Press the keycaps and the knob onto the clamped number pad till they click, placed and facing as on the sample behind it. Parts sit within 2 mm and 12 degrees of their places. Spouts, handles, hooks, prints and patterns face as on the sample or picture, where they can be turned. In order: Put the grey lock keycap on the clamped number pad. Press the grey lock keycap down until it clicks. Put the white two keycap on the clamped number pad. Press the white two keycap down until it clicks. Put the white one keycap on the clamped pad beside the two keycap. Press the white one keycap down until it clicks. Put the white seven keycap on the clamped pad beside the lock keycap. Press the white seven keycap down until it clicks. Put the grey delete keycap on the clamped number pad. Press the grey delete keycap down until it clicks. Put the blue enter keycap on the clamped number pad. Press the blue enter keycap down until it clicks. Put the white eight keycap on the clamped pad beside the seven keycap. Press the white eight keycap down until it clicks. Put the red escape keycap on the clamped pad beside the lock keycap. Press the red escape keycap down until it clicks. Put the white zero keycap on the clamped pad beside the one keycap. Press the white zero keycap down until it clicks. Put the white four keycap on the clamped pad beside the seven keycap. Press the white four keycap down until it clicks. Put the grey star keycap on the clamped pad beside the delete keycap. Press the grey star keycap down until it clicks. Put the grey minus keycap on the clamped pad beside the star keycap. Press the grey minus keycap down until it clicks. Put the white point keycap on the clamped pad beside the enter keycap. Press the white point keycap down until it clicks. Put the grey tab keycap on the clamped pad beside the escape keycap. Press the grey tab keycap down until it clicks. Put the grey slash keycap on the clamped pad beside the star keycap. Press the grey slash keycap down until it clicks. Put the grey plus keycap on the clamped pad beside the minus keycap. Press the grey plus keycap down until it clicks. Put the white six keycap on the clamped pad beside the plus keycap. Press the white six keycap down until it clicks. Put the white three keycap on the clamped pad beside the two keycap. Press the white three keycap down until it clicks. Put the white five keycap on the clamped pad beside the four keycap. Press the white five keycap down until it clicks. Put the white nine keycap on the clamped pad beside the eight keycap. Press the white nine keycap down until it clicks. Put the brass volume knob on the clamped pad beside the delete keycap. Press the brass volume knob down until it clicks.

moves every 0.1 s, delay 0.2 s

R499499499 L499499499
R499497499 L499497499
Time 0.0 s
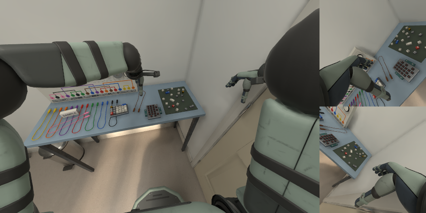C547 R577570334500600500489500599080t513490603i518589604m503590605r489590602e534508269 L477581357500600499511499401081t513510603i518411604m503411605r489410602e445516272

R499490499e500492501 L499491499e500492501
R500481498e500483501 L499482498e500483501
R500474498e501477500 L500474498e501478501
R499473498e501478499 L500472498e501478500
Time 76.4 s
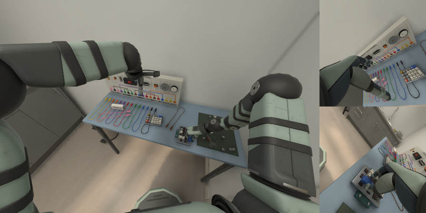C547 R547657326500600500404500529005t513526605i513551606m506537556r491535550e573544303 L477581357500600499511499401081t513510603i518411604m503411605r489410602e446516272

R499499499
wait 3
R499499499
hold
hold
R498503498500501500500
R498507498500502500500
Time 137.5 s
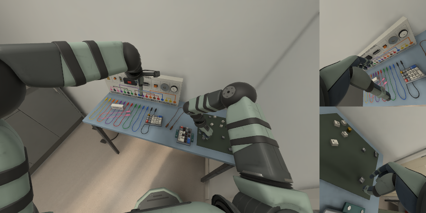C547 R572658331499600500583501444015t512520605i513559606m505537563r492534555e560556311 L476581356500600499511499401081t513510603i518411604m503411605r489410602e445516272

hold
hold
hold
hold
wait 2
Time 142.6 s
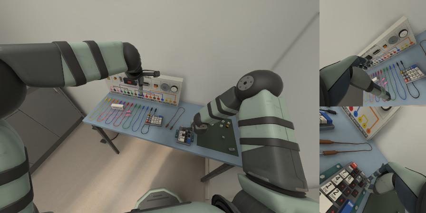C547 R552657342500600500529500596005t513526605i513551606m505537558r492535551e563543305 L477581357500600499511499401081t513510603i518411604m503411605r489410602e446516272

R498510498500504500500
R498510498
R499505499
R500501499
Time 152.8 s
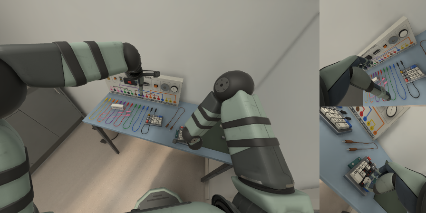C547 R542657325500600500529500596004t513527605i513552606m505537558r492535551e548544307 L477582357500600499511499401081t513510603i518411604m503411605r489410602e446516272

R500504499500501500500
R501508499500502500500
R501511499
R501510499
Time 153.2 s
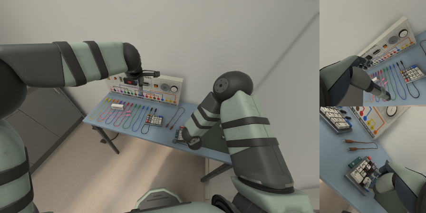C547 R542659325500600500531500595004t513527605i513552606m505537558r492535551e548546308 L477581357500600499511499401081t513510603i518411604m503411605r489410602e446516272

R500507498
R500503498
R499501499
hold
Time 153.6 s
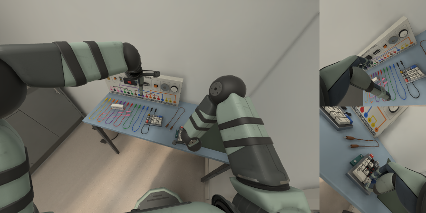C547 R542662325500600500531500595004t513527605i513552606m505537558r492535551e547549309 L477582357500600499511499401081t513510603i518411604m503411605r489410602e446516272

hold
hold
R500500499t500503499i500497499
Rt500501500i500501500
Rt500499500
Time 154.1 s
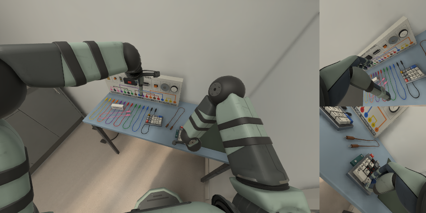C547 R542662325500600500531500595004t513527605i513552606m505537558r492535551e547549309 L477581357500600499511499401081t513510603i518411604m503411605r489410602e446516272

R500500499i500501500
Rt500499500i500501500
R500499499t500499500
R500497499t500495500i499505500
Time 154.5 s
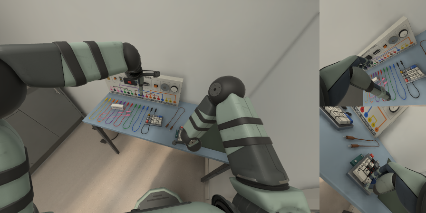C547 R542662325500600500531500595007t512526605i513554606m505537558r492535551e547549309 L477581357500600499511499401081t513510603i518411604m503411605r489410602e446516272

R500494498t500494499i499507499m500500502r500499502
R499492497499500500500t500496500i499505500m500499503r500499503
R498491496498500501500t500498500i500501500r500499504
R498492494494500502500m500500502
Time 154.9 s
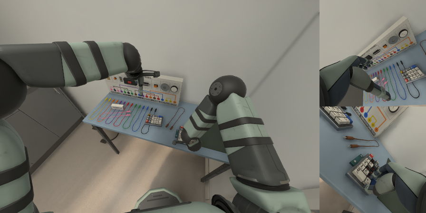C547 R542660325500600500531500595014t512521604i512559605m505536560r492534552e548548309 L477582357500600499511499401081t513510603i518411604m503411605r489410602e446516272

R498494491492500503500
R498496491492500503500m500501501
R498498493494500502500
R498499495496500501500m500500501
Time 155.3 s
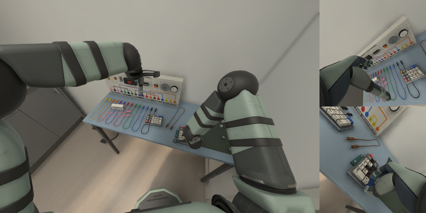C547 R541658322496599490531510594015t512520605i513559606m505536561r492534555e554543307 L477581357500600499511499401081t513510603i518411604m503411605r489410602e446516272

hold
hold
hold
R500502499
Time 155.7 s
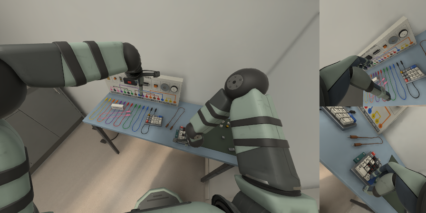C547 R541658321495599487531514594015t512520605i513559606m506536562r492534555e555542306 L477581357500600499511499401081t513510603i518411604m503411605r489410602e446516272

R500504499
R500506499
R500506499
R499509498i500501500
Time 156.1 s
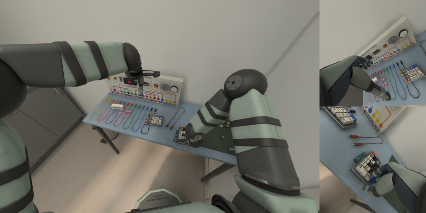C547 R541659321495599487531514594014t512520605i513557605m506536562r492534555e555543307 L477581357500600499511499401081t513510603i518411604m503411605r489410602e446516272

R499511498
R499513497
R499514496i500505501
R498514495
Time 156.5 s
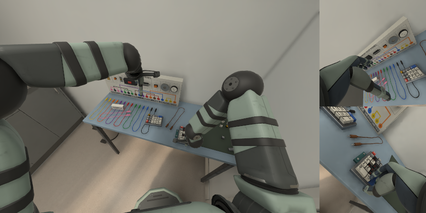C547 R541660323496599489531512594012t512520605i513554604m506536562r492534555e554545308 L477582357500600499511499401081t513510603i518411604m503411605r489410602e446516273

Ri499509503
Ri499510504
Ri499512505
Ri499513505
Ri499515504e490508503
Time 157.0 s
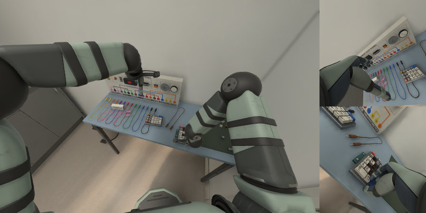C547 R542661324496599490531511594011t512520605i513552603m506536562r492534555e554545309 L476582357500600499511499401081t513510603i518411604m503411605r489410602e446516273

Ri499516503e479505502
R497515493i499517503e472504501
Ri499519503e475506501
Ri499520503
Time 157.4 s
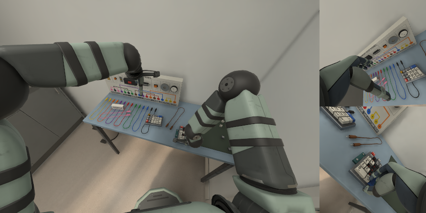C547 R542660324496599490531510594011t512520605i513552604m506536562r492534555e548543308 L476581357500600500511500401081t513510603i518411604m503411605r489410602e446516274

R498515494i500520502
Ri500521502
Ri500521501
Ri500522502
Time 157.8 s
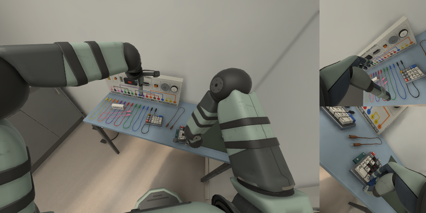C547 R542660324496599491531510594012t512520605i513554605m506536562r492534555e545542308 L477581358500600500511500401081t513510603i518411604m503411605r489410602e446516274

R498513496i500522501
R498505496i500523501
R499497496i500523501
R499493499
R502492499i499509500
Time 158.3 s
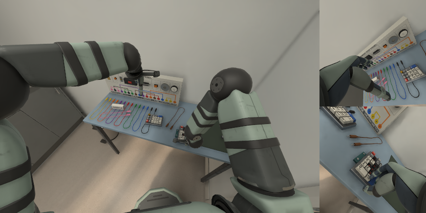C547 R541659322496599488531513594018t512520605i513566606m506536562r492534555e545540306 L477581357500600499511499401081t513510603i518411604m503411605r489410602e446516273

R507492498i499487500
R514493499501501499500i500482500
R527495503502502499500i500485499
R539497506502502499500
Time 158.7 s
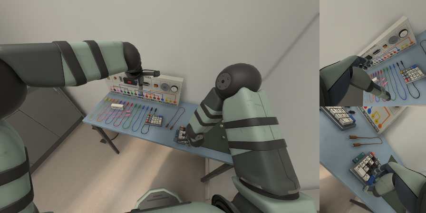C547 R543656321496599487531514594020t512520605i512569607m506536562r492534555e548537303 L477581356500600499511499401081t513510603i518411604m503411605r489410602e446516271

R550499509503502499500i500497499
R555499509503503499500
R557499508504503499500
R556499508504503499500
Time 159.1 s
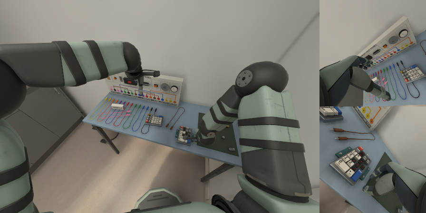C547 R560655324497600491534510593014t512520605i512558605m506536562r492534555e567536301 L477581357500600499511499401081t513510603i518411604m503411605r489410602e446516272

R557500508503503498500
R556500509503503498500
R555502509503502498500
R552504508503502498500
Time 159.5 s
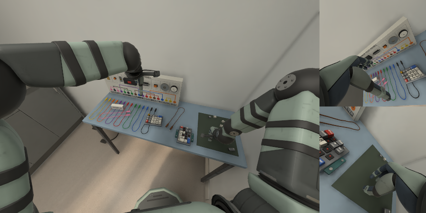C547 R586655328498600496539505592014t512520605i513558605m506536562r492534555e586538293 L476581357500600499511499401081t513510603i518411604m503411605r489410602e445516272

R544505506503502499500
R534505504503502499500
R520503502
R509501501
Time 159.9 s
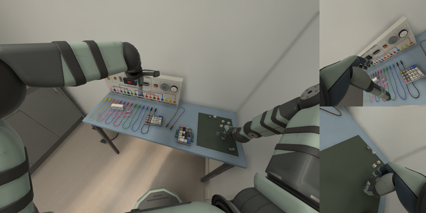C547 R603657331499600499541501591014t512520605i513558605m506536562r492534555e595542288 L476581357500600499511499401081t513510603i518411604m503411605r489410602e445516272

R502499500
hold
hold
hold
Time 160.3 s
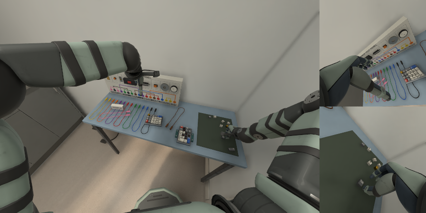C547 R608658332500600500542500591014t512520605i513558605m506536562r492534555e596543288 L476581357500600499511499401081t513510603i518411604m503411605r489410602e445516272

R498508500500502500500
R497515502
R497518502
R498515500
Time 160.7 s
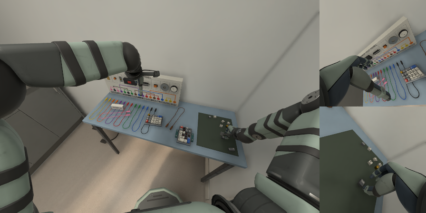C547 R607661332500600500544500590014t512520605i513558605m506536562r492534555e596546290 L476581357500600499511499401081t513510603i518411604m503411605r489410602e445516272

R499510499
R500505498
hold
hold
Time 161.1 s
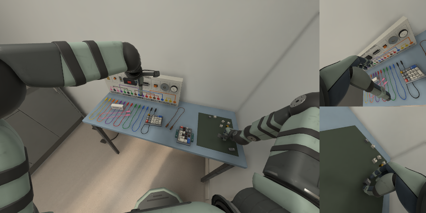C547 R607666332500600500544500590014t512520605i513558605m506536562r492534555e597550291 L476581357500600499511499401081t513510603i518411604m503411605r489410602e445516272

hold
Rt500502500i500499500
Rt500506500i500495500
hold
R499499499t500505500i500495500
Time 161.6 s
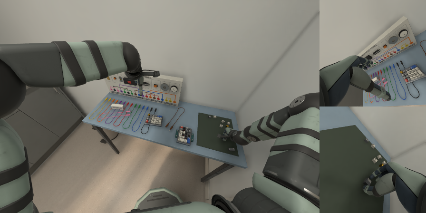C547 R607666332500600500544500590012t512522605i513557605m506536562r492534555e597550291 L476581357500600499511499401081t513510603i518411604m503411605r489410602e445516272

Rt500506500i500495500
Ri500495500
Rt500503499i500497499
Rt501504498i501496498m500500498r500500498
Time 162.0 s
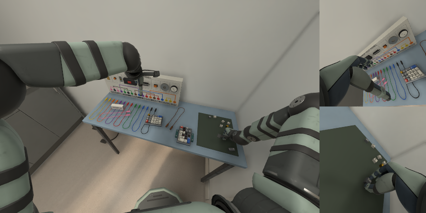C547 R607666332500600500544500590005t512527605i513553606m506536562r492534555e597550291 L476581357500600499511499401081t513510603i518411604m503411605r489410602e445516272

R499498499m500500497
R500488499t501507498i501494499r500500498
R499478499m500500497r500500498
R497475499
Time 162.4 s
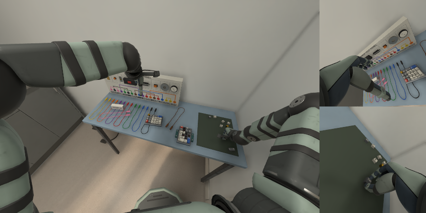C547 R607664332500600500544500590004t513527604i513552605m506536560r492534553e597549291 L476581357500600499511499401081t513510603i518411604m503411605r489410602e445516272

R492478500
R482484503500499500500t500506499m500500499r500501499
R471489507500498500500
R458493510500497500500
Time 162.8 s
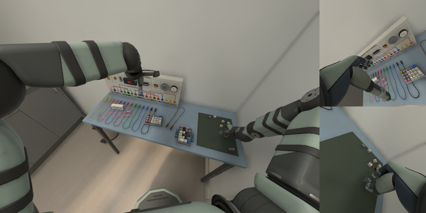C547 R604656333500600500543500590004t513528605i513552606m506537558r492534552e594541289 L476581357500600499511499401081t513510603i518411604m503411605r489410602e445516272

R448496512500497500500e472498519
R442498513500496500500
R441499514500496500500
R441500513500496500500
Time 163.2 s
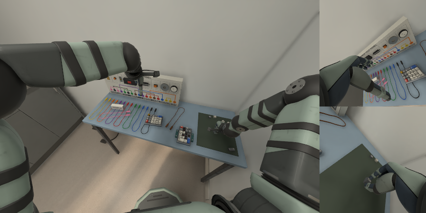C547 R582655339500600500538500592004t512528605i513552606m506537558r492535551e583539296 L476581357500600499511499401081t513510603i518411604m503411605r489410602e445516272

R441500514500496500500
R442501514500496500500
R445503513500496500500
R453503510500496500500
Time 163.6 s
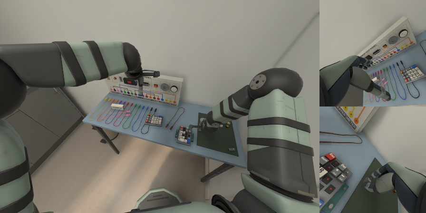C547 R561655345500600500534500594004t512528605i513552606m506537558r492535551e564541304 L476581357500600499511499401081t513510603i518411604m503411605r489410602e445516272

R463503508500497500500
R478502505
R488500502
hold
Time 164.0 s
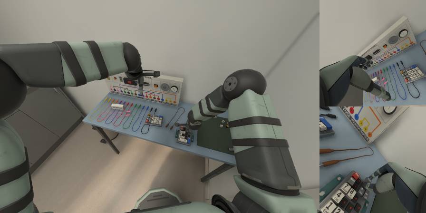C547 R546657349500600500530500595004t512528605i513552606m506537558r492535551e553543307 L477581356500600499511499401081t513510603i518411604m503411605r489410602e446516272

hold
R500500499
hold
hold
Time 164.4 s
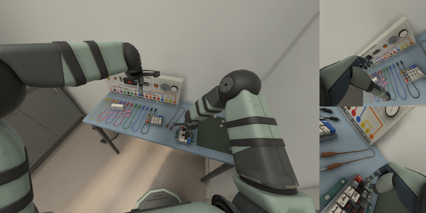C547 R544657350500600500530500595004t512528605i513552606m506537558r492535551e552544307 L477581357500600499511499401081t513510603i518411604m503411605r489410602e446516272

R500503498500501500500
R500507498500502500500
R499510498
R499510499
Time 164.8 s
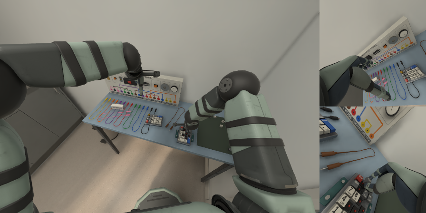C547 R544659349500600500531500595004t512528605i513552606m506537558r492535551e551545308 L477581357500600499511499401081t513510603i518411604m503411605r489410602e446516272

R500507499
R500503499
hold
hold
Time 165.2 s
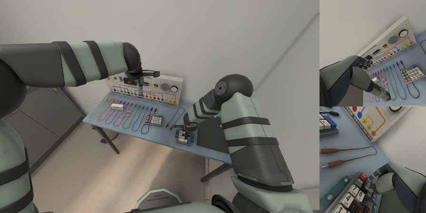C547 R544662349500600500531500595004t512527605i513552606m506537558r492535551e551548309 L477581356500600499511499401081t513510603i518411604m503411605r489410602e446516272

hold
R500500499t501503499i500497499
R500501499t500501500i500499500
Rt500499500i500501500
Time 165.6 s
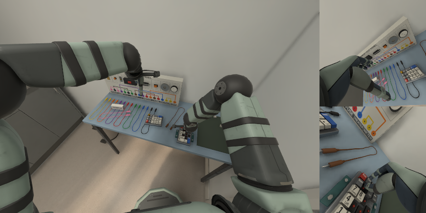C547 R544662349500600500531500595004t512527605i513552606m506537558r492535551e551548309 L477581357500600499511499401081t513510603i518411604m503411605r489410602e446516272

hold
Rt500499500i500501500
R500499499t500498500i500502500
R500497499t500494500i500505500
R500494498t500492499i500506499m500500502r500500502
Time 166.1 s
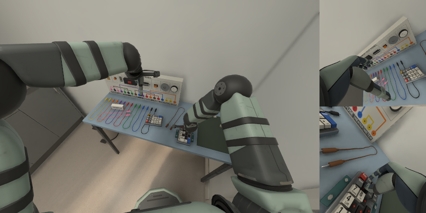C547 R544662349500600500531500595007t513526605i513554606m506537558r492535551e551548309 L477581357500600499511499401081t513510603i518411604m503411605r489410602e446516272

R499491497t500492499i500503499m500499503r500499503
R499491496498500501500t500497500m500500504r500499503
R498492494494500502500t500501500r500500502
R498494491491500503500r500500502
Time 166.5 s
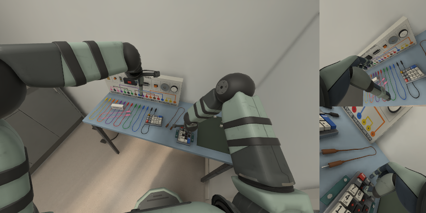C547 R544659349500600499531501595016t512518604i513559605m506536560r492534554e551546308 L477581356500600499511499401081t513510603i518411604m503411605r489410602e446516272

R498496491492500503500
R499498493494500502500
hold
R499499498
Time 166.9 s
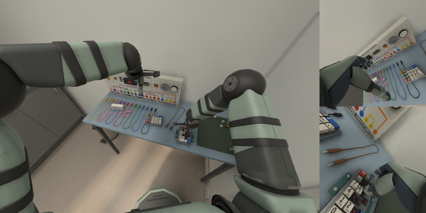C547 R544658345496599488531513594014t513520604i513558605m506536562r492534556e555543306 L477581357500600499511499401081t513510603i518411604m503411605r489410602e445516272

hold
hold
R499502499
R499504499500501500500
R499506499
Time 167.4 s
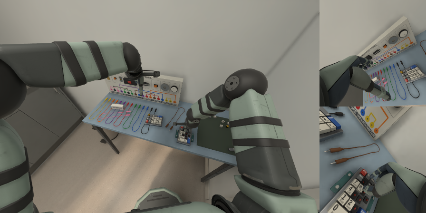C547 R543658345496599487531514594014t513520604i513558605m506536562r492534556e555543306 L477581357500600499511499401081t513510603i518411604m503411605r489410602e446516272

R500506499
R500508498
R499511497i499502501
R499513496
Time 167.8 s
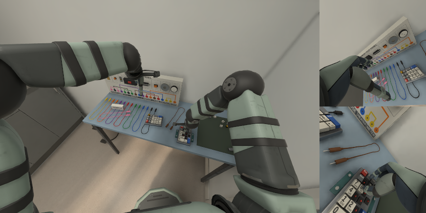C547 R544660346496599488532512594013t513520604i513556604m506536562r492534556e554544308 L477581357500600499511499401081t513510603i518411604m503411605r489410602e446516272

R499514495i499505502
R499514495i499507503
Ri499508503
Ri499510503
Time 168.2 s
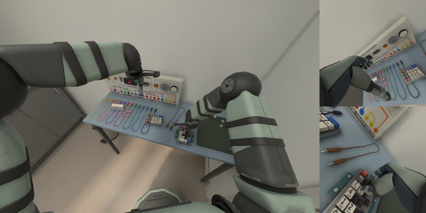C547 R544660348496599490533511594011t513520604i513552603m506536562r492534556e554546309 L477581357500600500511500401081t513510603i518411604m503411605r489410602e446516273

Ri499512503
R498512493i499514504
R498504493i499515504
R499496493i499516503
R500493496i499514502
R501492500
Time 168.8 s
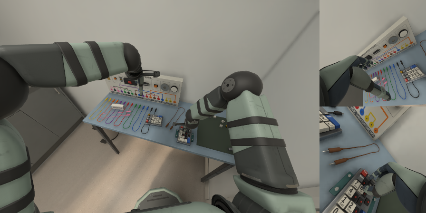C547 R543659345495599488532513594016t513521604i512563607m506537562r492534556e554544307 L476582357500600499511499401081t513510603i518411604m503411605r489410602e446516273

R505491501i500496499
R511492503500499500500i501491498
R522494510501499499500i501491498
R532496517503498499500
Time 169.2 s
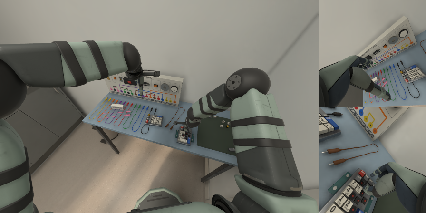C547 R546656346495599487532514594016t513520604i512563606m506537562r492534556e557541305 L477581356500600499511499401081t513510603i518411604m503411605r489410602e446516272

R540498523503498499500i500498500
R546499525503498499500
R548499525504498499500
R548498525504498499500
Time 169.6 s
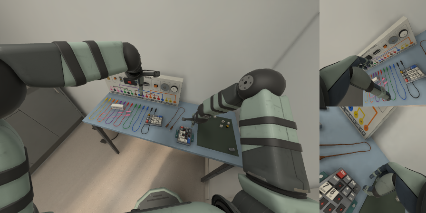C547 R564656356497600491529509595014t513520604i513558605m506537562r492534556e566542304 L477581357500600499511499401081t513510603i518411604m503411605r489410602e445516272

R547499524504498499500
R547500525504498499500
R546502525504498499500
R544504524503498499500
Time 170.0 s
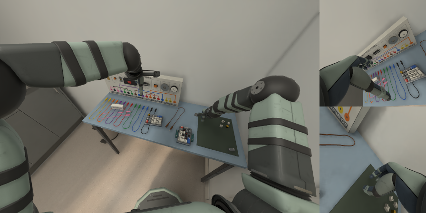C547 R584656367499600496526504596014t513520604i513558605m506537562r492534556e576548303 L476581357500600499511499401081t513510603i518411604m503411605r489410602e445516272

R538505519503498499500
R529504515
R518503509502499500500
R507501504
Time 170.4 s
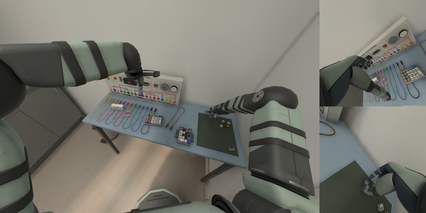C547 R597658374500600499524501597014t513520604i513558605m506537562r492534556e582556303 L476581356500600499511499401081t513510603i518411604m503411605r489410602e445516271

R502499500
hold
hold
R499499499
R499501499
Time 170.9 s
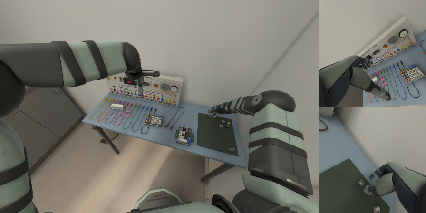C547 R600658376500600500523500597014t513520604i513558605m506537562r492534556e583558304 L476581356500600499511499401081t513510603i518411604m503411605r489410602e445516272

R498507500500503499500
R497514501500506499500
R497517501
R498515499
R499510499
